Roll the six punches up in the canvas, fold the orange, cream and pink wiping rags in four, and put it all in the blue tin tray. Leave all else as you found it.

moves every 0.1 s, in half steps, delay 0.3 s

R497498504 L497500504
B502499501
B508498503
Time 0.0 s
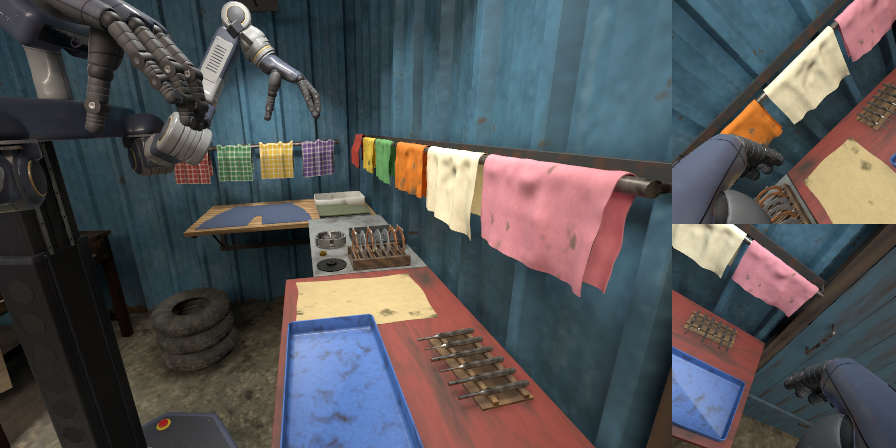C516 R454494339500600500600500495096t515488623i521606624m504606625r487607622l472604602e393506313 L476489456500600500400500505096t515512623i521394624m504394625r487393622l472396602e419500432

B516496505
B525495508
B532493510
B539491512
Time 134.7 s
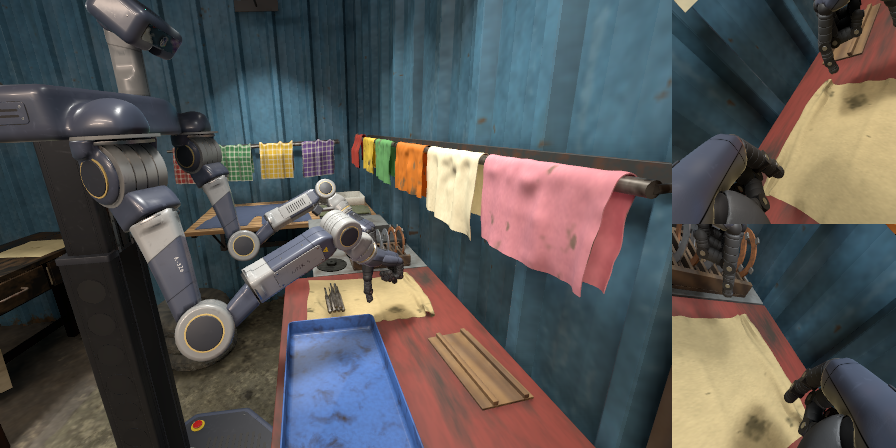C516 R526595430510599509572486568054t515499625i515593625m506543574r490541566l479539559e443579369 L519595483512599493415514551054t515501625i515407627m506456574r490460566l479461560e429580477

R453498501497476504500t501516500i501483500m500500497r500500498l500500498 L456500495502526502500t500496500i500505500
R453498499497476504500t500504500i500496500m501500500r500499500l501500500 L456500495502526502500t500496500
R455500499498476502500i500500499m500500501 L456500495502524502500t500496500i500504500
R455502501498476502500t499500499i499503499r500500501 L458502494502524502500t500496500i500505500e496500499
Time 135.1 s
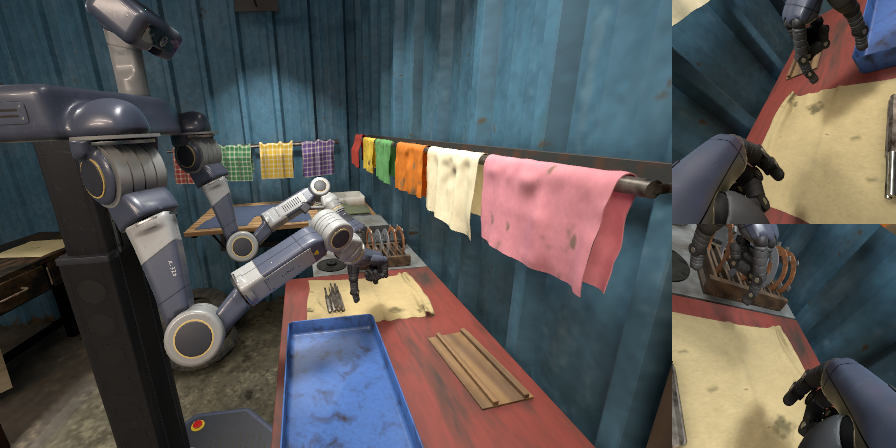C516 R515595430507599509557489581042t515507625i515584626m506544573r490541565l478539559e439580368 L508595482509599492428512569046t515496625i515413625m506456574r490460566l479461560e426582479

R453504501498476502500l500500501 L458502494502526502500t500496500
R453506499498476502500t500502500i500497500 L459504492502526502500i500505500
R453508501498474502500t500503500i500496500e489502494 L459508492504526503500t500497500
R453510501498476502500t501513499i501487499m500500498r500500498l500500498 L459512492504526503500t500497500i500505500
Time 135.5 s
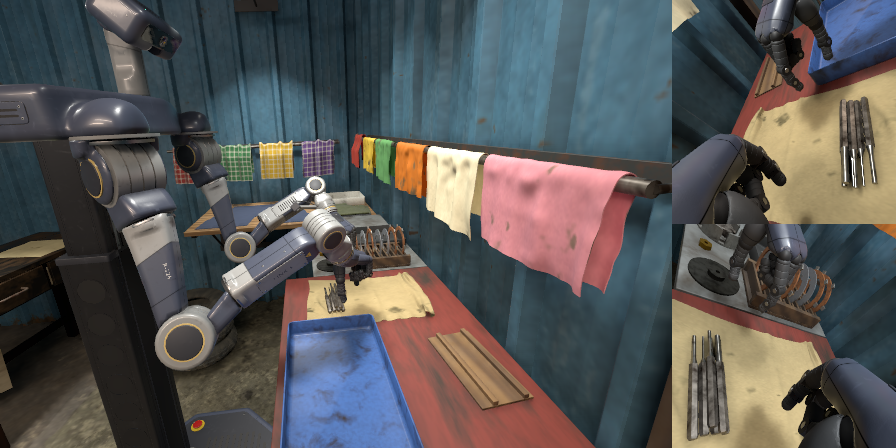C516 R505595430505600508541491591037t515511624i515582625m506544574r490540566l479539559e435582368 L499595481506600492443510581039t515491625i515418625m506456574r490460566l479461560e424583480

R453512499498476502500t500504500i500497500m501500500r499500500l501500500 L459514490502526502500t500496500
R453514499495474503500t500503500i500497500l500500501 L459514490502524502500t500496500i500504500
R453516501496474501500t500511498i501488498m500500499r500500499l500500499 L459516490504524503500t500496500
R453518501496476501500t500502500i500497500m499500500r501500500l500500501 L462518488504526501500t500496500i500503500
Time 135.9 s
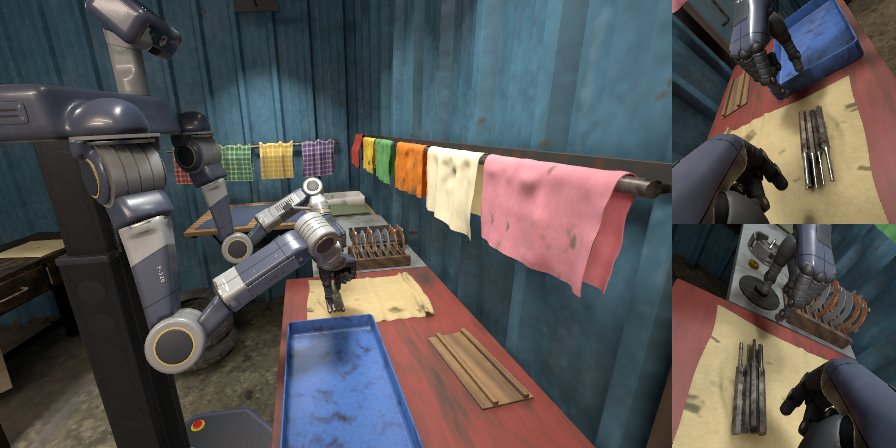C516 R495598430503600507524492597024t516519624i516573625m506544573r490540565l479539559e430583368 L490598479503600494460507591033t515488625i515423625m506456574r490460566l479461560e420584481

R458518498496478501500t500513498i501489498m500500498r500500498l500500498 L466518487502524500500t500496500
R464516499498482502500t499496501i499507501m500500501r500500501l500500501 L471516490502520500500t500495500
R476512499498486502500i499506501 L479512494502514500500t500495499i500506499m500500499l500500499
R484506501498492500500 L487506495502508500500t501485497i501516497m500500497r500500498l500500497
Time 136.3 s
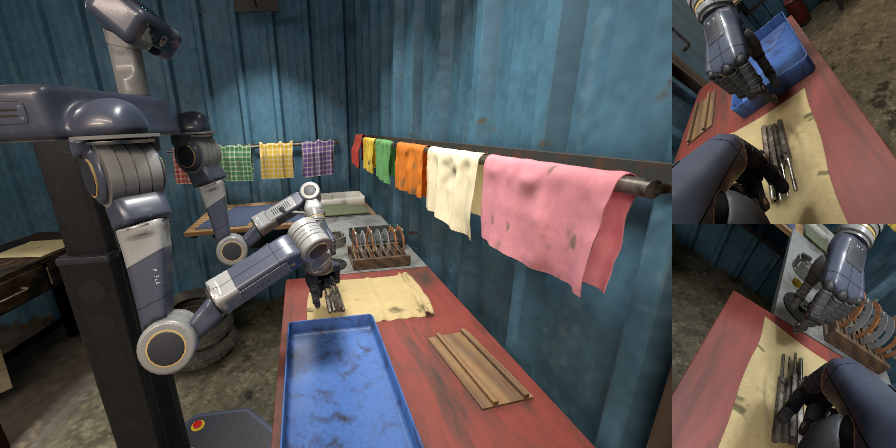C516 R486601430501600505507495600017t515523623i516568624m506543573r490540565l479539559e427584369 L483601477502600496475505597027t515484625i516426625m506457574r490460566l479461560e417585482

R492502500500496500500 Lt500496499i500504499m501500500r500500499l501500500
Lt499502501i499495501m500500501r500500501
L498500500t499507502
Lr500500501
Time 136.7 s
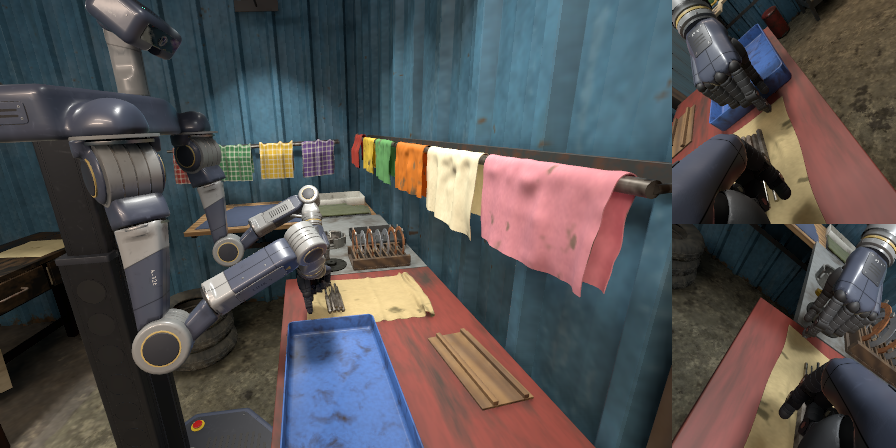C516 R481603429500600503498497600022t514521624i515573625m506543574r490540566l478539560e424585371 L479603476501600497484503599012t516473623i516436624m506457572r490460565l478461558e414586483

R498500500
R498502500 L498502500
R498506500 L498506500
R498512500 L498512500
